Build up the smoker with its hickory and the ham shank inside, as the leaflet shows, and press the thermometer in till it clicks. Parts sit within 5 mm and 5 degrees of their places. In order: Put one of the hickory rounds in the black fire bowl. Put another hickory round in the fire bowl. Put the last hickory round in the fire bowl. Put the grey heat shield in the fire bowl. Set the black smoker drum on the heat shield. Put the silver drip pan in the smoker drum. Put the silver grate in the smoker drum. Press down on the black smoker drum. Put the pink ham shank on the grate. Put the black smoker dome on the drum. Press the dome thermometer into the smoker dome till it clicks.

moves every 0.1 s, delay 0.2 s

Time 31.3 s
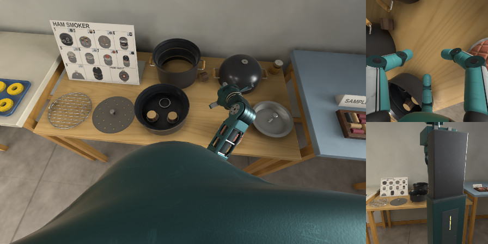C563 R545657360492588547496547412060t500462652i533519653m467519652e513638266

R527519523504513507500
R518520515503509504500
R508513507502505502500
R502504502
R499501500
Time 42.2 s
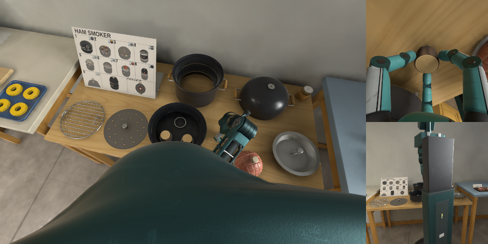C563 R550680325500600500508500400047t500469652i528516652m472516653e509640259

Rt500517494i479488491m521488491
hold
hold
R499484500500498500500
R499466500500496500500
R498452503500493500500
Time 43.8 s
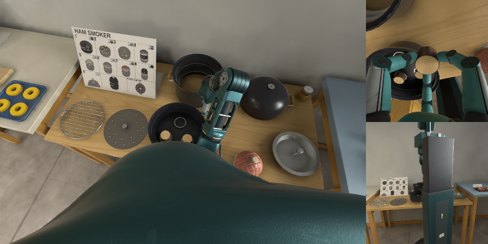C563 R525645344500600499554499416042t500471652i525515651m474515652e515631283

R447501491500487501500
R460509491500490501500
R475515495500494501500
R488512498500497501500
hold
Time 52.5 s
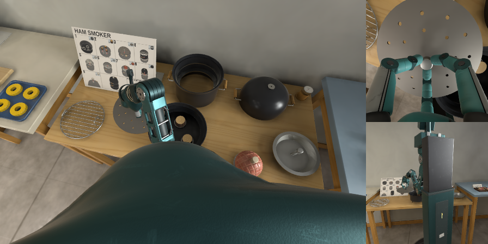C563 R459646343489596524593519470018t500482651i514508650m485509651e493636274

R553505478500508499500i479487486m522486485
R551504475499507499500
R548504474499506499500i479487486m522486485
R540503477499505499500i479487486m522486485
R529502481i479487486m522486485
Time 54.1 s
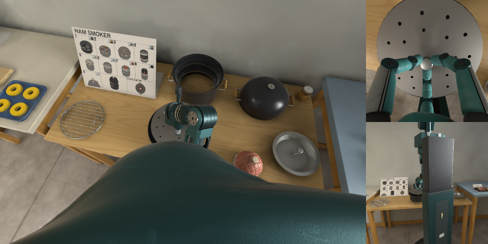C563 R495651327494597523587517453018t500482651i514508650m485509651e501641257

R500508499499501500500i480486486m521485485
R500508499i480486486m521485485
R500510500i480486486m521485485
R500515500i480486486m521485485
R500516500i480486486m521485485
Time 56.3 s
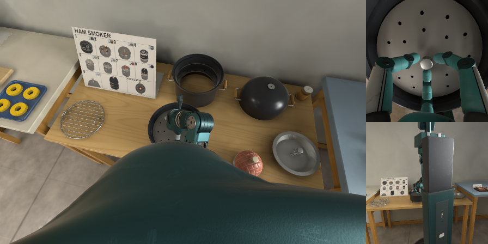C563 R495663327494598520585516450032t500475652i521512652m479512652e500641250

R502477502501501500500t500486500i513507500m487507500
R507476505501504500500t500483500i515509500m485509500
R514478508502509500500t500483500i516509500m484509500
R520480512504513500500t500483500i516509500m484509500
R523482514505516500500t500483500i516509500m484509500
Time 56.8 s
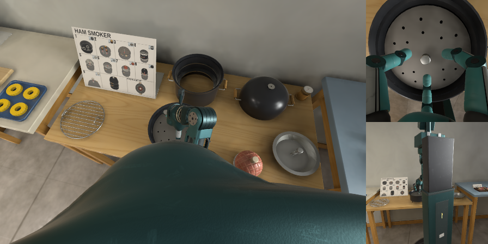C563 R497653328495598521583516447069t500456653i537521653m463521652e501641255

R523485514505517500500t500483500i516509500m484509500
R524485514505518501500t500483500i516509500m484509500
R525485515505517501500t500484500i516509500m484509500
R524486515504515500500t500486500i514508500m486508500
R521488513503512499500t500491500
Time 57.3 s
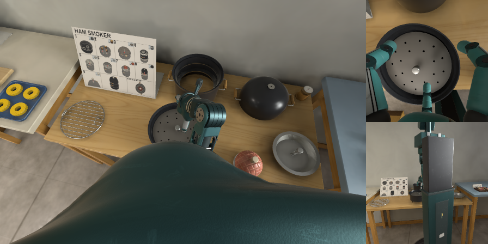C563 R510644336502595531562524425132t500426653i565537653m435537653e504640261

R515492509502508499500t500495500
R507496504
R501499501
hold
hold
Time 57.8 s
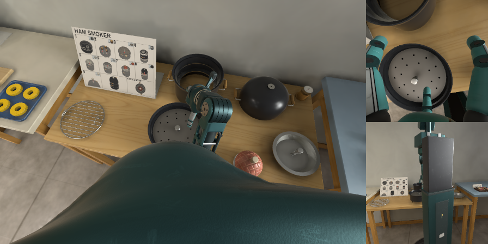C563 R517640340506594534552525419148t500416653i573542653m427542653e506639265

R500500500 B502500505
B509500519
B519501538
R498501502 B527501555
B530502563
B528502562
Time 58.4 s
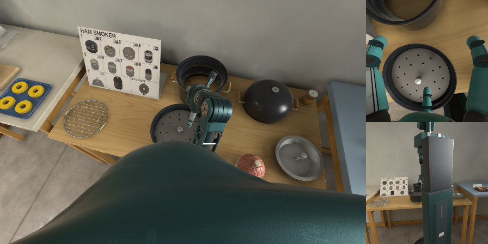C563 R517640341506594534553526419148t500416653i573542653m427542653e506639267

B522501550
B513501529
hold
R502499498
hold
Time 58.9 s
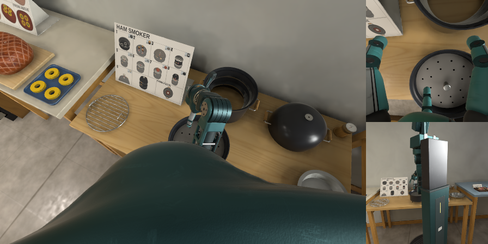C563 R517640340507594533553525419148t500416653i573542653m427542653e506639265

hold
hold
hold
hold
hold
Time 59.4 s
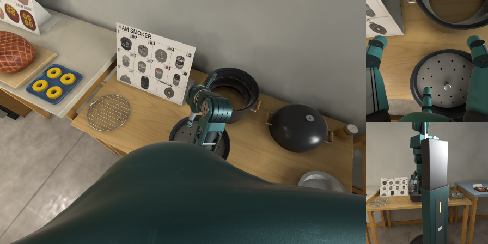C563 R517640340506594534553525419148t500416653i573542653m427542653e506639265

R509496507499503501500
R518494516498507501500
R528496525498512502500
R534501529498516503500
R536504529498518504500
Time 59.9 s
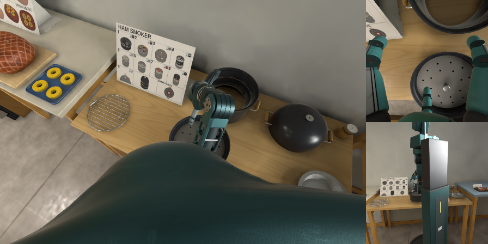C563 R521639344507594532549525416148t500416653i573542653m427542653e508638270

R533505527497518505500
R529505525495517505500
R528505524494516505500
R527504524492516505500
R527504524491515505500
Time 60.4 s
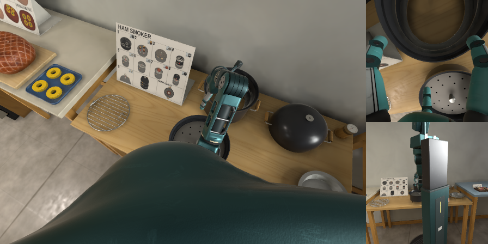C563 R539641359507597522516520403148t500416653i573542653m427542653e517630285

R528504524490514505500
R529505524490514505500
R526505523493511503500
R521504519495508502500
R512502511
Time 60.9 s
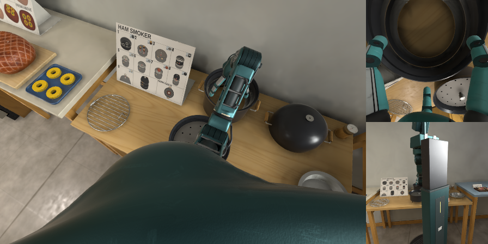C563 R552643370501600505491505400148t500416653i573542653m427542653e524619298

R505500504
hold
hold
R499513500
R499527500501501499500
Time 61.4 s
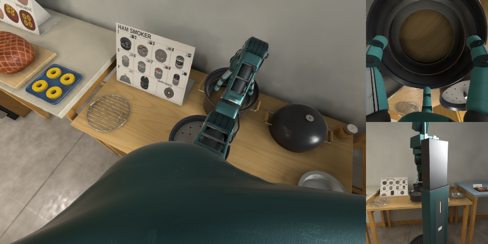C563 R558644375500600500484500401148t500416653i573542653m427542653e528613304

R499536500
R500536500
R500535500
R500532500
R500527500
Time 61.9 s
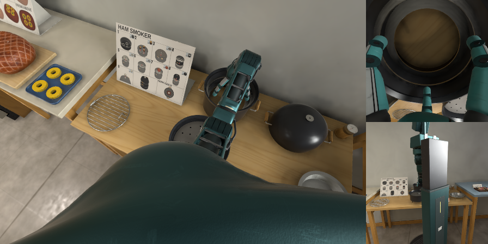C563 R558657375500600500483500401148t500416653i573542653m427542653e526617300

R500519500
R500510500
hold
hold
hold
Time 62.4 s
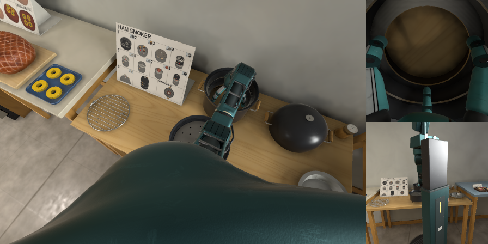C563 R558670375500600501483501401148t500416653i573542653m427542653e525619299

hold
Rt500492496i507504496m493504496
Rt500478487i517510489m483510489
Rt500471480i519511487m481511487
Rt500478483i517510486m482510486
Rt500488489i512507489m488507489
Rt500491492i514508488m488507489
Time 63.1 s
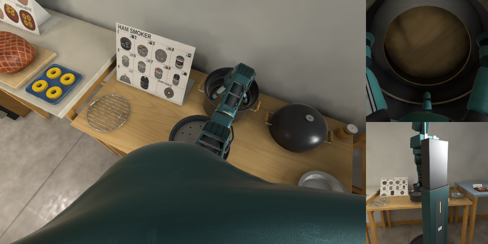C563 R557670375500600500483500401148t500395641i588551644m411551643e525619298

Rt500490492i513508489m487508489
Rt500487491i514508488
Rt500485490i515509486m486508486
Rt500485489m488507488
Rt500484488m493504493
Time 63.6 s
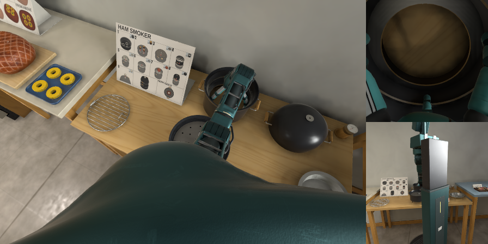C563 R558670375501600501483501401148t500396640i588551644m409553642e525619298

hold
hold
Rt500492491i511506490
R501491499500499499500t500492491i512507489
R501480497500497499500t500493492
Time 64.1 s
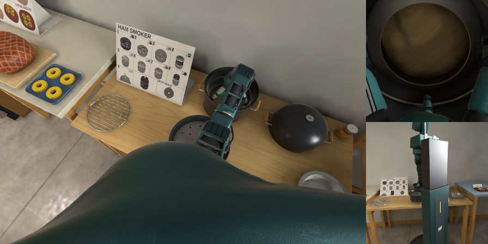C563 R557670375500600500483500401148t500393640i589551643m409552643e525619298

R503470494501493499500t500493493i514508487m493504493
R506461489501488500500t500491493i514508487
R508462485500485500500t500487492i514508486
R508466485500483500500
R507470485500483500500
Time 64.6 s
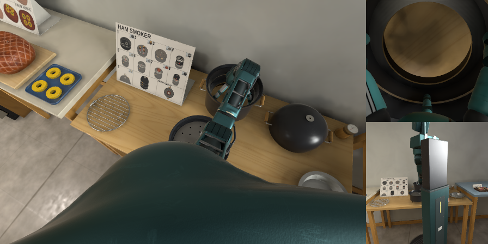C563 R559661372501600501493501400148t500397639i590552642m411552644e526618297

R507472485500483500500
R506472485500483500500
R507472485500484500500
R508471485500484500500
R508470483499484501500
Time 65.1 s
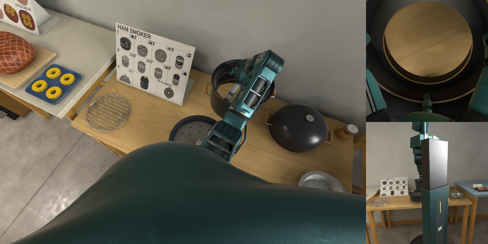C563 R563647365501600501525501403148t500396641i589552642m411551645e533616297

R508471484499486500500
R507474486500490500500
R504480489500494500500
hold
hold
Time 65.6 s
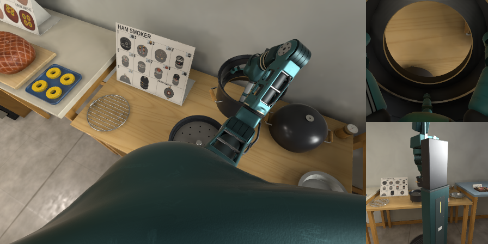C563 R567634357500600501550501413148t500396641i589552642m411551645e540611297

hold
hold
R500496499
B499500501
B494500506
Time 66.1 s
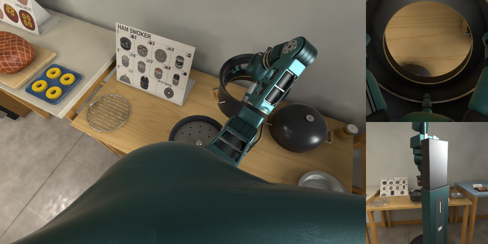C563 R567632356500600500552500414148t500396641i589552642m411551645e541610297

B485500517
B473499533
R499494496 B462498550
R497493496501499500500 B452497563
R497494497 B445495571
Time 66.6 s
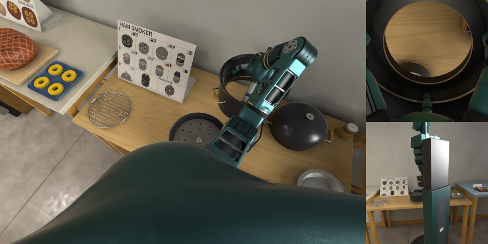C563 R568633355500600500551500414148t500396641i589552642m411551645e541610296

B438494577
B433493579
B431493579
B431492578
B432493574
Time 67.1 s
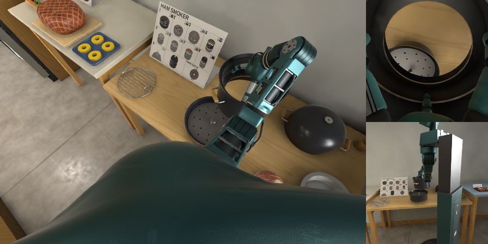C563 R567632356500600500552500415148t500396641i589552642m411551645e540610295

B435493567
B441494560
B449495551
B458496540
R501497501 B467497529
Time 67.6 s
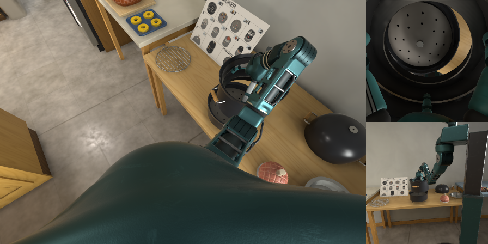C563 R567632356500600501552500415148t500396641i589552642m411551645e541610298

B479497517
R501497500 B491498505
hold
hold
hold
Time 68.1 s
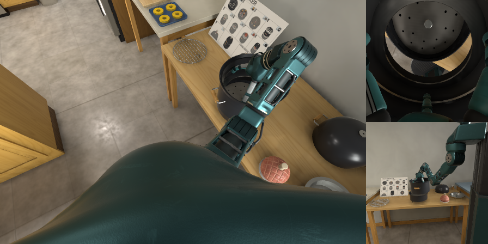C563 R567632356500600501552501415148t500396641i589552642m411551645e541610299

hold
hold
hold
R500496500
hold
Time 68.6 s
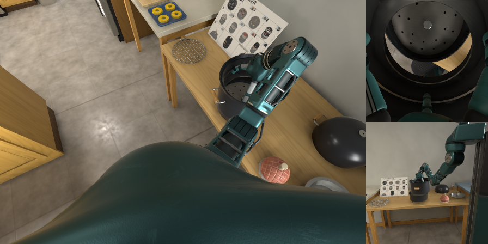C563 R568632356500600501552500415148t500396641i589552642m411551645e541610297

hold
hold
R504499505500495500500 B500500500
R510504513500491500500
R514506518501487500500
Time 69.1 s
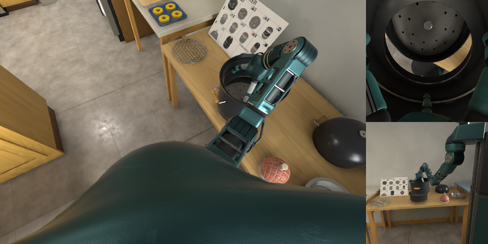C563 R568632356500600500552500415148t500396641i589552642m411551645e541610297

R514506518501486500500
R512504516501488500500
R509502513501491500500
R505498507
R501496502501499499500
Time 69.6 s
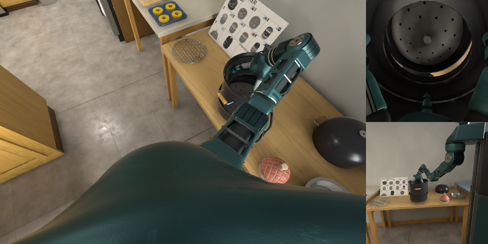C563 R574637364499600500569500428148t500396641i589552642m411551645e546599303

hold
hold
R499495499501500500500
R500496499
R500499498501500503500
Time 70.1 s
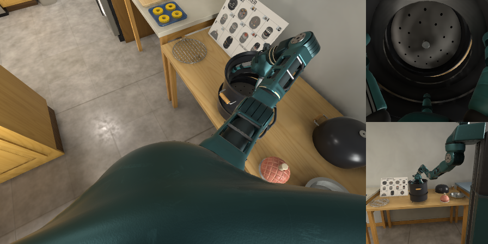C563 R575638367500600501572500431148t500396641i589552642m411551645e547596304

R499502498502500505500
R499503498502500504500
R499503499
R499502499
R499503499
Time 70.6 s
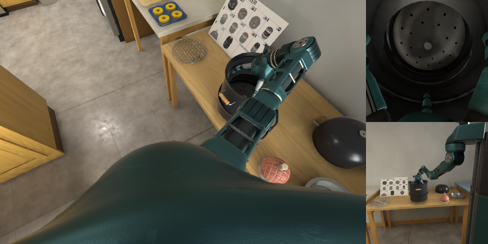C563 R575641366495600502572506431148t500396641i589552642m411551645e548596303

R499505499
R500506499
R500502499
hold
hold
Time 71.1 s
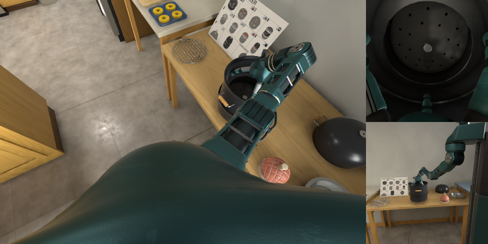C563 R575645367495600502572505431148t500396641i589552642m411551644e548597303

Rt500523511i479488510m521488508
R500497499t500531512i474485510m526485508
Ri474485509
R499502499i489493503m511494500
Rt500504500i494496501
Rm503498500
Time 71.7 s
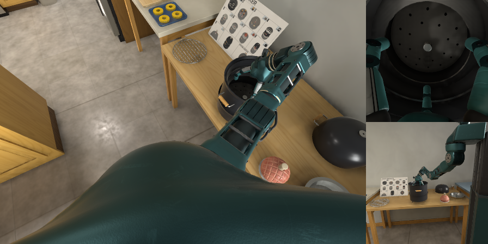C563 R575644367495600503572506431135t500424652i567538651m435537653e548597304

R500500500t500502499
Rt500502501i490494501m510494501
Rt500518503i470483500m530483500
R500498500t500501500i499499500m501500500
R500488500t500502499i503502499m496502499
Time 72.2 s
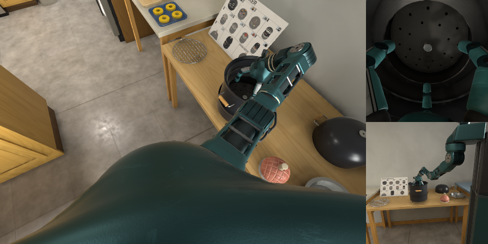C563 R575644367495600503572506431114t500430653i555532653m445531653e548597303

R500477500t500503498i504503499m495503499
R500471500t500510499i493496499m507496499
R500470500t500513500i490494500m510494500
R500469500t500512500i490494500m510494500
R500469500i490494500m510494500
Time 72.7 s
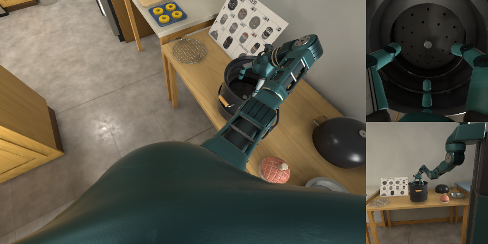C563 R575635367495600503572506431093t500443653i546527653m454527653e549594305

R504469496500501500500t500506500i489494500m511494500
R510470490501504499500t500509500i489494500m511494500
R522477477502507498500t500512500i489494500m511494500
R532486466503509497500t500512500i495497500m505497500
R538496460504511497500t500513500i495497500m505497500
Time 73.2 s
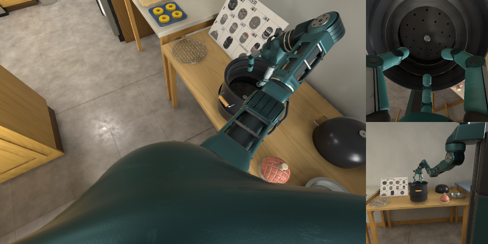C563 R578619364496600504569506428058t500458653i530518653m469518653e553591303

R539502458505512496500t500509497i488493495m512493495
R539506459505513494500t500518492i474485487m527485487
R538507459506514493500t500503499i497498499m503498499
R537508459506515493500t500509499i494496498m506496498
R536508457505515492500t500492505i514508507m486508507
